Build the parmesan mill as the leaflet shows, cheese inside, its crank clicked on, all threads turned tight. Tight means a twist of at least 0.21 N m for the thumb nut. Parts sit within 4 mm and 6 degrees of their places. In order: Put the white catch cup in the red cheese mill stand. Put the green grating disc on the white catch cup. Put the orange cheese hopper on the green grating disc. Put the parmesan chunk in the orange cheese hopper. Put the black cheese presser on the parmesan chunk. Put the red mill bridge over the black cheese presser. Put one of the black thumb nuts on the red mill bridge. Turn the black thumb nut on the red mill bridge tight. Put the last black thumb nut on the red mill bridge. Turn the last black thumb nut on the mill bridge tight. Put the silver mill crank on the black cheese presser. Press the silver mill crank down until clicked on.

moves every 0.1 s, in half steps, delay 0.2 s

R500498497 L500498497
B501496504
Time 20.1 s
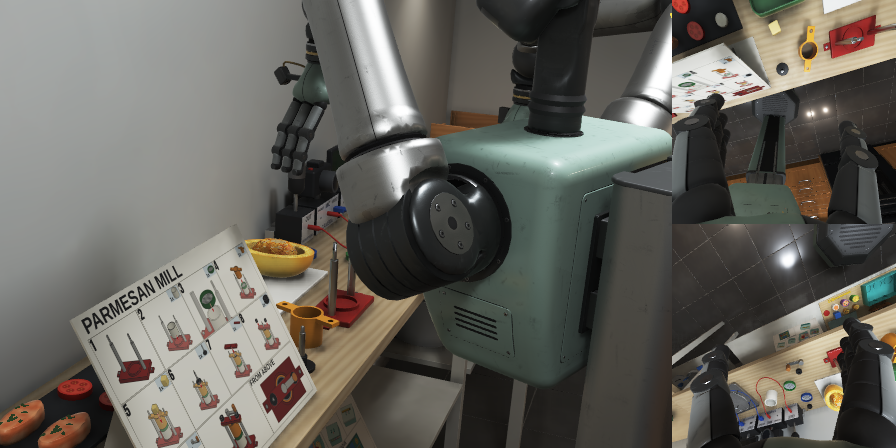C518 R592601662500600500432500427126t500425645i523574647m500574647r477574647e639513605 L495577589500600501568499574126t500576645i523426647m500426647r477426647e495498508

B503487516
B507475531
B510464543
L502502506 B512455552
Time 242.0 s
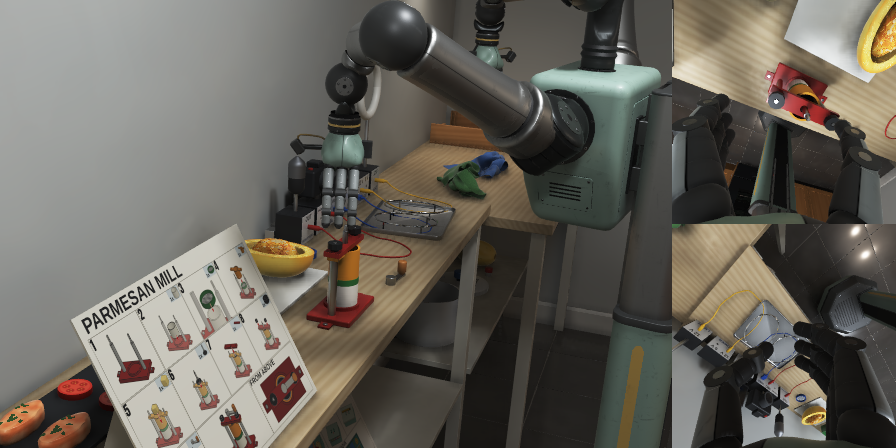C518 R597591820500600500555500417024t500478644i523520646m500520646r477519646e658508775 L505616647499600500498500600118t500569645i523433647m500433647r477434647e520528576

L546502572502426500500t500493500i500510500m500510500r500510500e484486571
L546502570502424500500t500494500i500511500m500510500r500510500e486488575
L546502570502424500500t500493500i500511500m500511500r500511500e486492577
L546504570502426500500t500492500i500512500m500512500r500511500e488494577
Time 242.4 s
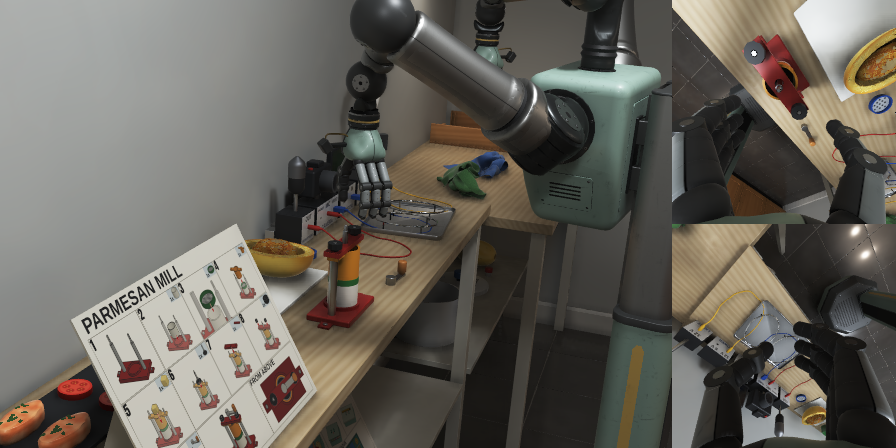C518 R597591820500600500555500417024t500478644i523520646m500520646r477519646e658508775 L515616663499600500446500584096t500560645i523446646m500446647r477446647e517524590

L546508570502424500500t500492500i500511500m500512500r500512500e490498581
L546518570502424500500t500491500i500512500m500512500r500512500e490508585
L546532570502426500500t500491500i500512500m500512500r500512500e489518587
L544550568502426500500t500490500i500512500m500512500r500512500e489530591
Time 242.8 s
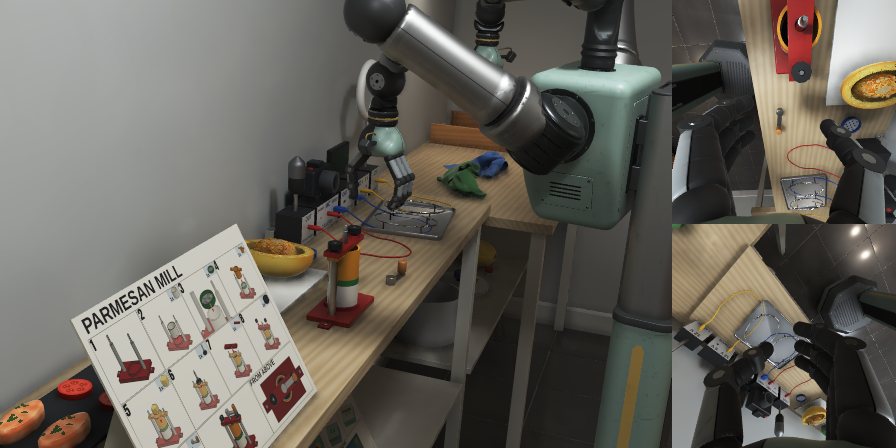C518 R597591820500600500555500417024t500478644i523520646m500520646r477519646e658508775 L525618679499600500409499541075t500552645i523459646m500459647r477459647e515522607

L542566566502428500500t500490500i500505500m500505500r500505500
L541576564502430500500t500490500i500505500m500505500r500505500
L541576562502432500500t500490500
L539576558502436500500t500489500
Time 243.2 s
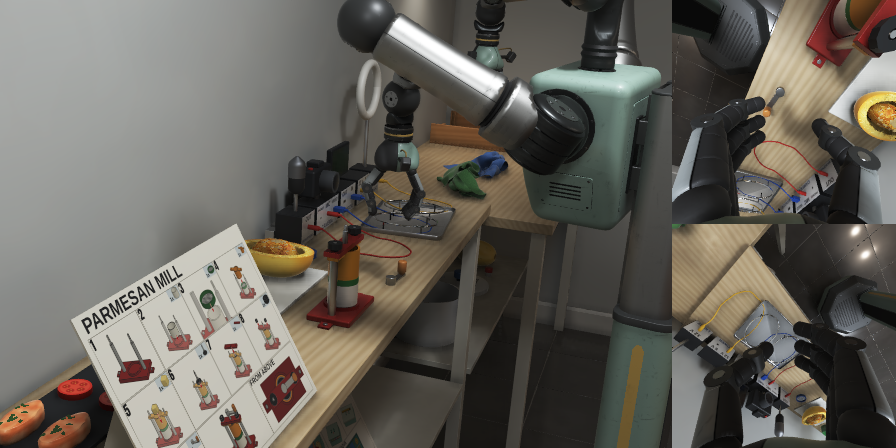C518 R597591820500600500555500417024t500478644i523520646m500520646r477519646e658508775 L534630695500600500401499488053t500541645i523470647m500470647r477470647e513529628

L535572550502444500500t500494498i500504499m500504499r500504499
L522564529502464500500t500499500i500501500m500501500r500501500e505548550
L511552509502484500500t500498500
L504530500t500494499i500502500m500502500r500502500
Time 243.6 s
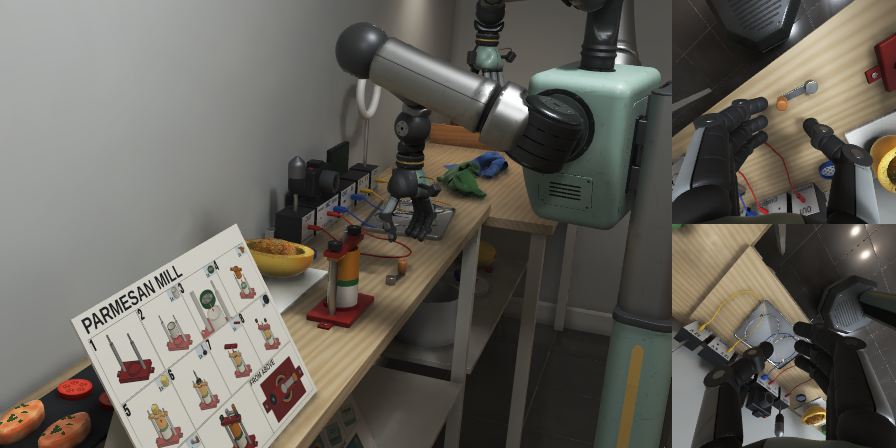C518 R597591820500600500555500417024t500478644i523520646m500520646r477519646e658508775 L542647707500600500416500446040t500531645i523474646m500474646r477474646e512543647

Lt500485496i500507498m500507498r500507498
L500498498500500500500t500498500i500499500m500499500r500499500
hold
hold
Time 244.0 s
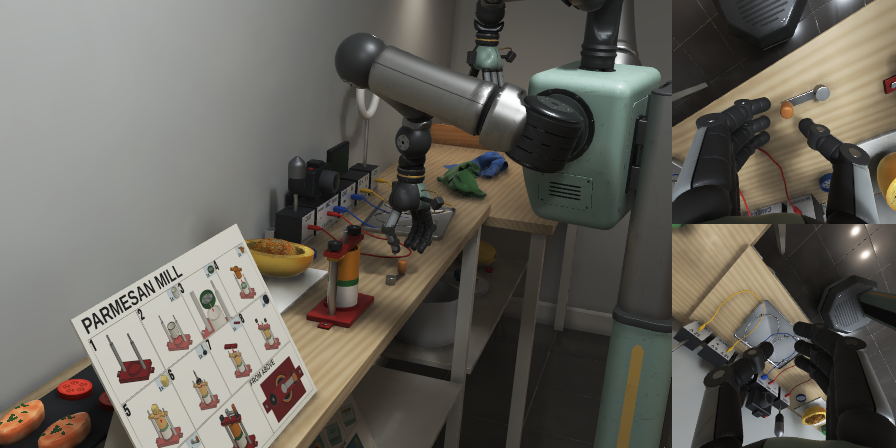C518 R597591820500600500555500417024t500478644i523520646m500520646r477519646e658508775 L543653708500600500418500442029t500524643i523477645m500477646r477478646e512547650

L498506496506500494500
L494514492509500487500
L491526490511500485500
L492536492513500485500
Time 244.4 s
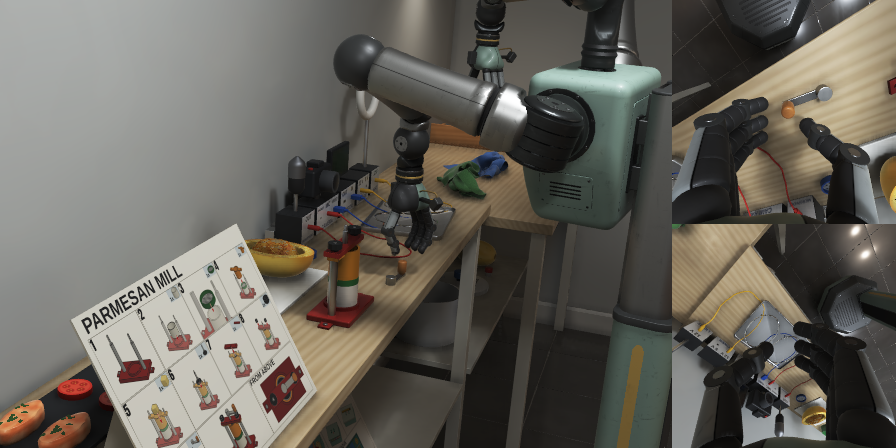C518 R597591820500600500555500417024t500478644i523520646m500520646r477519646e658508775 L542654708503600502419504442037t500528645i523473646m500474646r477474647e512548649

L496538494
L500530496
L502514500
hold
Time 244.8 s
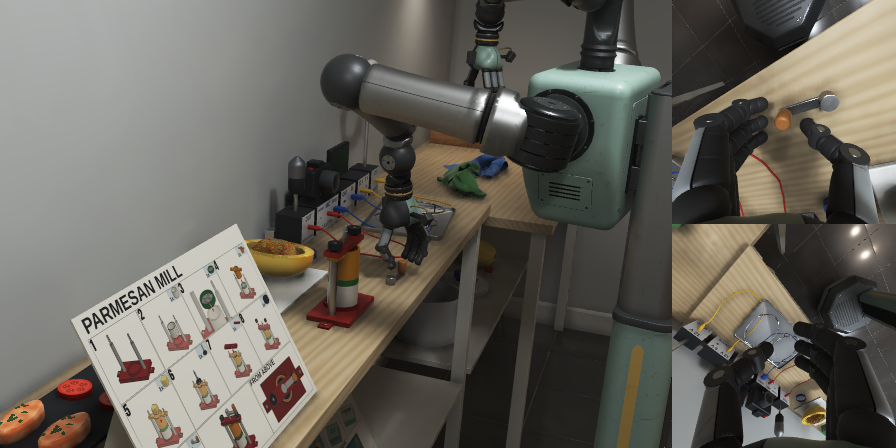C518 R596591820500600500555500417024t500478644i523520646m500520646r477519646e658508775 L541662707511599509419514443037t500528645i523473646m500473646r477473647e507556641

hold
hold
hold
hold
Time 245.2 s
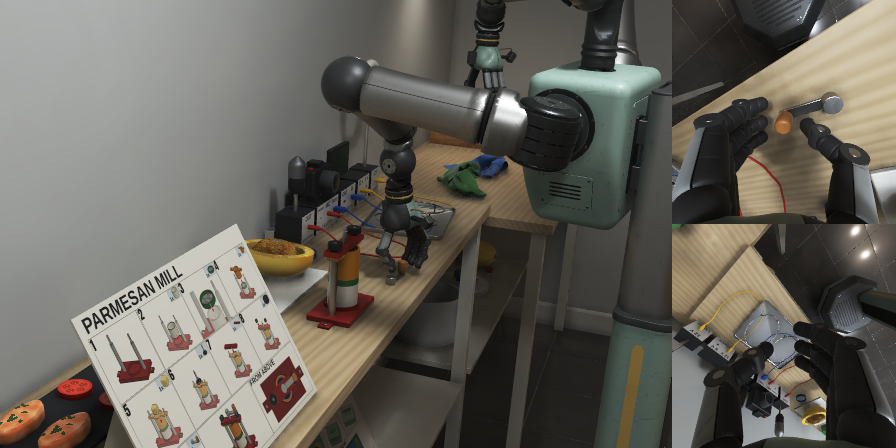C518 R597591820500600500555500417024t500478644i523520646m500520646r477519646e658508775 L541663708511599509419514443037t500528645i523473646m500473646r477473647e507557641

L502498496t500497500i500503500m500503500r500503500
L502498494t500493500i500506500m500507500r500507500
L500498494t500490500i500509500m500510500r500510500
Lt500489500i500511500m500511500r500511500
Lt500497500i500501500m500501500r500501500
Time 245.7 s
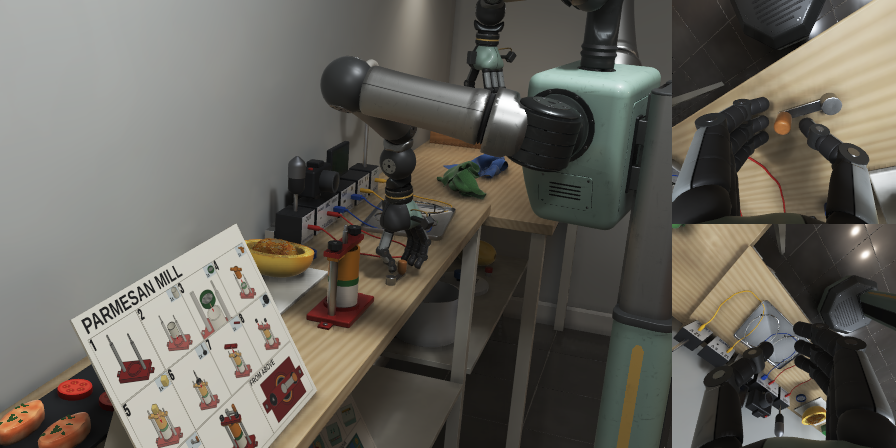C518 R597591820500600500555500417024t500478644i523520646m500520646r477519646e658508775 L541663707511599509419514443032t500526645i523476646m500476647r477476647e507557641

Lt500494498i500503499m500503499r500503499
Lt500488495i500505498m500507498r500506498
Lt500480491i500510497m500512496r500511496
Lt500483492
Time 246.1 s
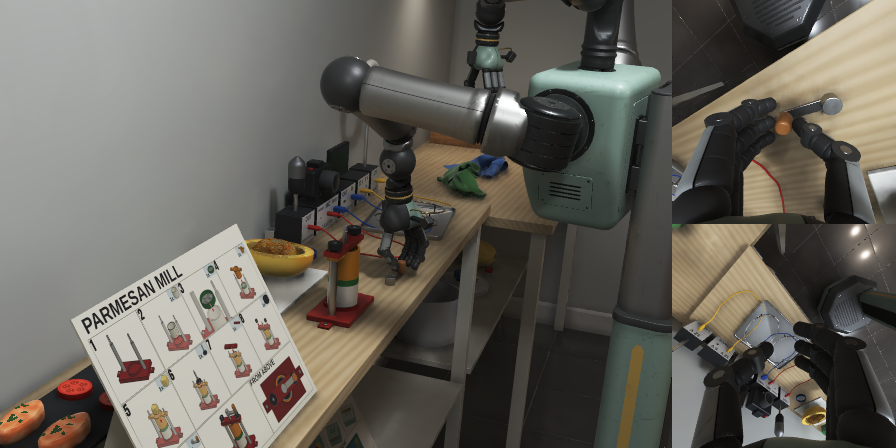C518 R597591820500600500555500417024t500478644i523520646m500520646r477519646e658508775 L541663707511599509419514443018t500518645i523482646m500482647r477483646e506557641

Li500507498m500515495r500507498
L502496498t500488495m500519493
L500480498m500520493
L500460496m500521493e502472492
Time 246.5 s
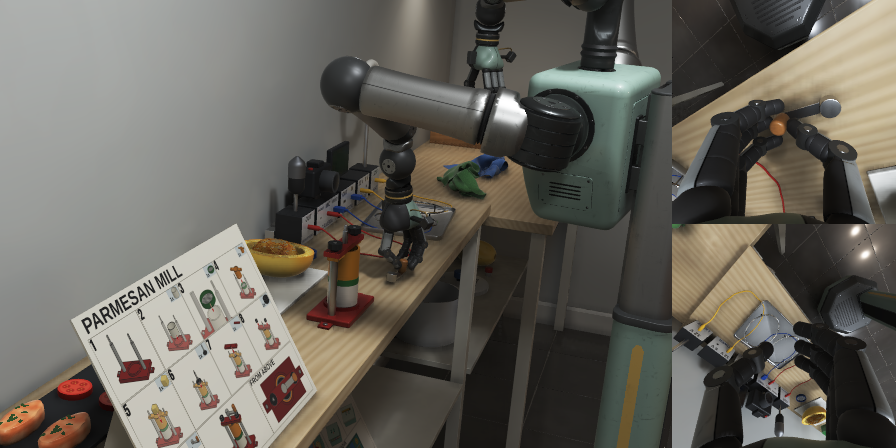C518 R597591820500600500555500417024t500478644i523520646m500520646r477519646e658508775 L541663707511599509419514443014t500511642i523492643m500480647r477493643e506557641

L500440494500500498500t500488495i500501500r500501500e503458486
L498424492
L491418482
L484416471500498498500
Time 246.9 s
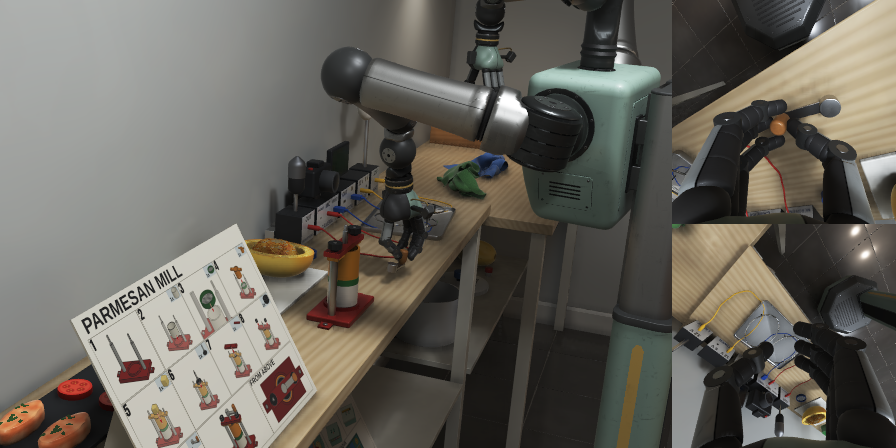C518 R597591820500600500555500417024t500478644i523520646m500520646r477519646e658508775 L541655707512599509419515443014t500511642i523494643m500480648r477495643e507551639

L476422459500496496500t500487495i500501500m500522492r500501500
L469426450498496496500e503458434
L467426446498496496500e508456431
L465424444498496496500e508466429
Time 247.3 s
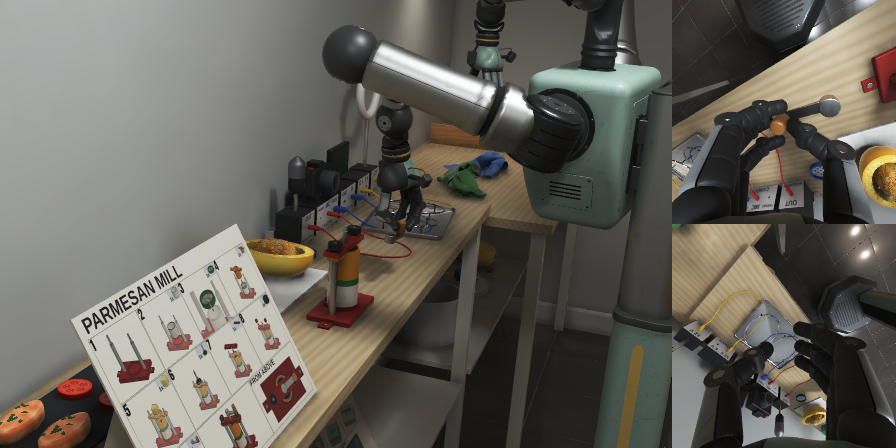C518 R597591820500600500555500417024t500478644i523520646m500520646r477519646e658508775 L537637701513599509420516442014t500511643i523495643m500480648r477496643e507542627

L465430442498498494500e511474433
L463436438498496494500t500489495
L458450432498496494500t500490497i500499501m500521493r500499501
L456466430496496494500t500491497e519478437
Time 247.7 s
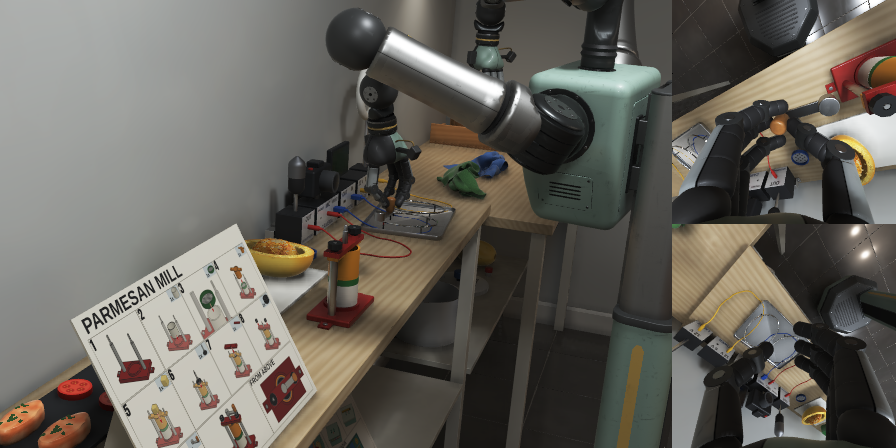C518 R597591820500600500555500417024t500478644i523520646m500520646r477519646e658508775 L530621689516598508422518439014t500511643i523495643m500480648r477497643e509533611

L463480442496496496500t500491497m500520493e520476453
L476488459498498498500t500491496i500499500m500516494r500498500e510490469
L489496477t500493497i500498501m500514495r500498501
Lt500494497i500497501r500497501
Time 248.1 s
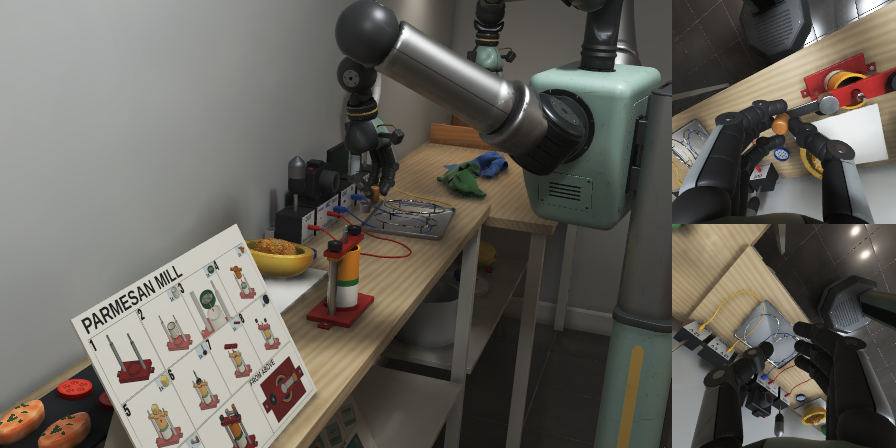C518 R597591820500600500555500417024t500478644i523520646m500520646r477519646e658508775 L521613675520598507425520437014t500513645i523494644m500481648r477496644e512529596

Lt500495498m500513496
Li500498501m500514495r500498501
L500498496t500493497m500514495
L489502489500498500500t500492497m500514495r500501500
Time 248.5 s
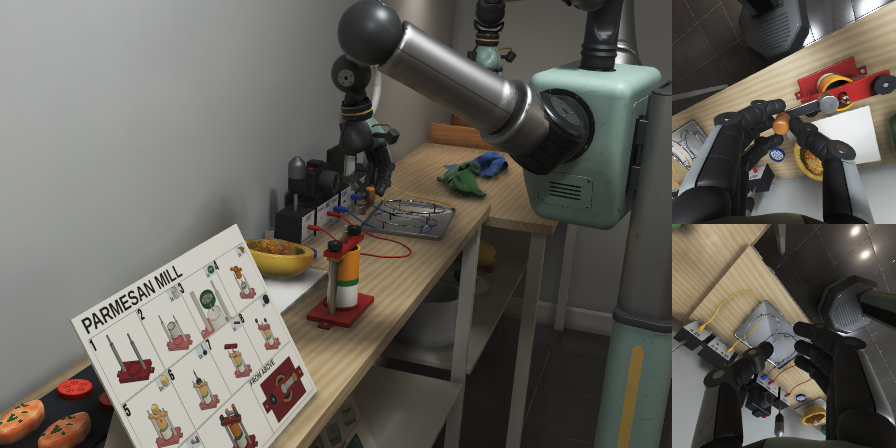C518 R597591820500600500555500417024t500478644i523520646m500520646r477519646e658508775 L519613672520598507425520436015t500514645i523492645m500482648r477493644e513529594

L477506481t500491497i500501500m500514495
L473510475500500502500
L473510477498500502500
L483504485
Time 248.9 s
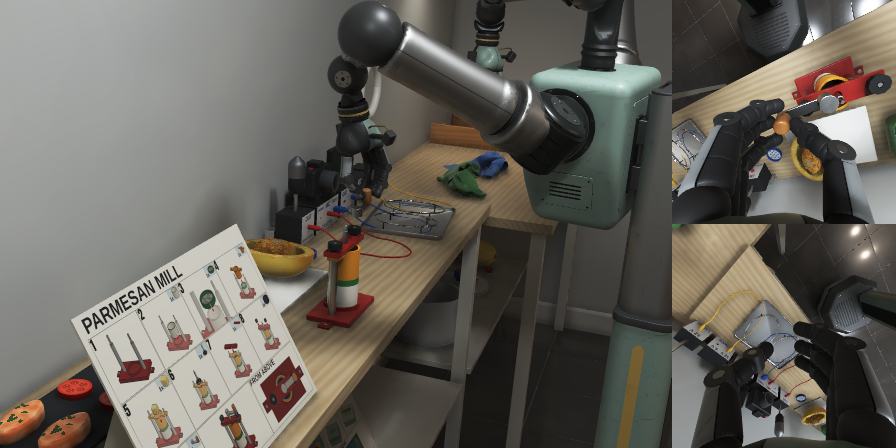C518 R597591820500600500555500417024t500478644i523520646m500520646r477519646e658508775 L517613671520598507426520436015t500515645i523491645m500482647r477493645e513530592

Lt500493497i500499500m500513496r500499500
Lm500512496
Lt500494498
L502500498m500513496
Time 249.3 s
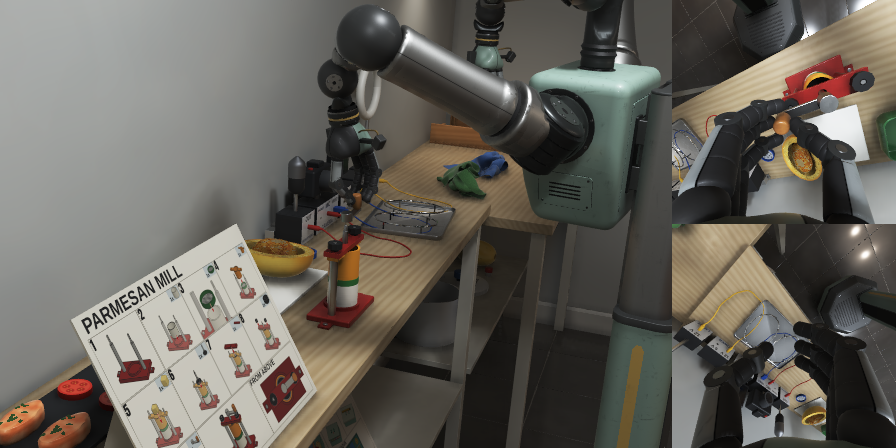C518 R597591820500600500555500417024t500478644i523520646m500520646r477519646e658508775 L512615668520598506426519436014t500515645i523492645m500482647r477494645e513531591

L502504498t500493497
L504506496
L502506496
L500506498
